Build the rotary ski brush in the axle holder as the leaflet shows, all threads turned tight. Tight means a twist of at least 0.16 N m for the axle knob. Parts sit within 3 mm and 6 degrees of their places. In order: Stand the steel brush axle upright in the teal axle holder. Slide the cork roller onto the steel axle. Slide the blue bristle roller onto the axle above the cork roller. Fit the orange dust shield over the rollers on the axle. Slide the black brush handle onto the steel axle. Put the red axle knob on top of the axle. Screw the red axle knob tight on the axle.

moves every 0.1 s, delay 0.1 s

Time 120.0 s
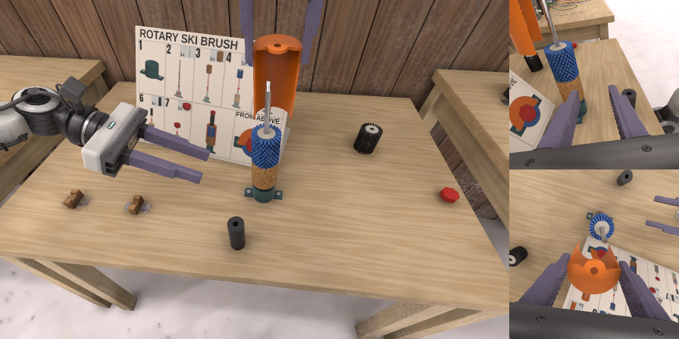C548 R507547342501600506400500507073e554500284 L476588324592537489488500401045e372551270

R498513486496502500500
R500514495
R500510499
hold
hold
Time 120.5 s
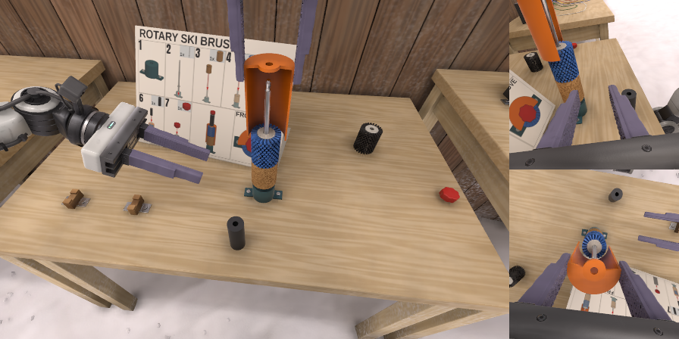C548 R505552335500600500401500511073e556500284 L476588324592537489488500401045e372551270

hold
R500505501
R500510501
R500511500
R500509500
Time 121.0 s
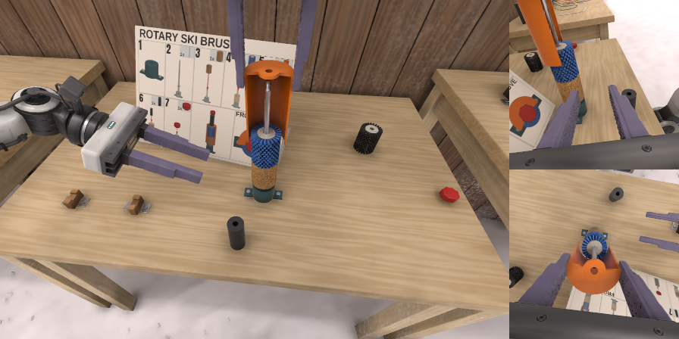C548 R505555336500600500401500511073e557501284 L476588324592537489488500401045e372551270

R500507500
R500506500
R500504500
hold
hold
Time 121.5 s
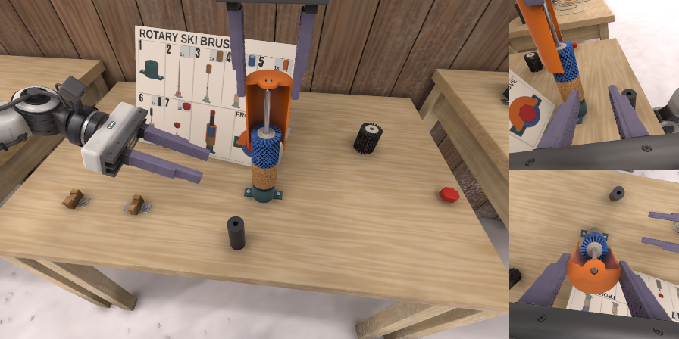C548 R505558336500600500401500511073e559502285 L476588324592537489488500401045e372551270

hold
R500507500
R500517500
R500530500
R500539500
R500540500
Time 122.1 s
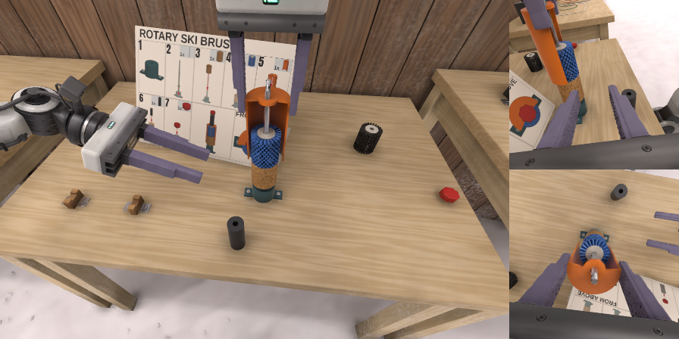C548 R505568336500600500401500511073e561505286 L476588324592537489488500401045e372551270

R500534500
R500524500
R501515500
R500507499
hold
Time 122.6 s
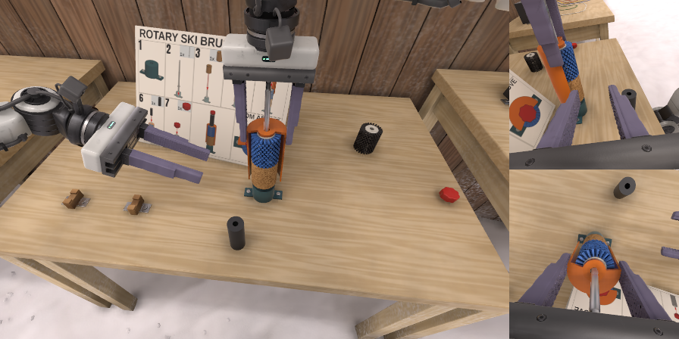C548 R505582336500600500401500511073e563511289 L476588324592537489488500401045e372551270

R500501500500500500500
hold
R500501500500500500531
hold
hold
